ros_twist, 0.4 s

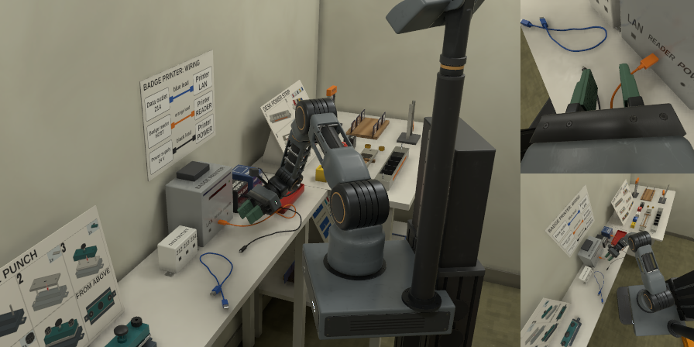R 316 -377 81, 75 51 -43, 56 -83 0, 34. Base. Camera 390 1293 978, -6 -91 -41, -100 7 0

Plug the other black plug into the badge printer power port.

twist: {linear: {x: 0.021, y: 0.133, z: -0.062}, angular: {x: 0.01, y: -0.01, z: 0.75}}
gripper: {position: 0.034}
cmd_vel: {linear: {x: 0.000, y: 0.000}, angular: {z: 0.000}}
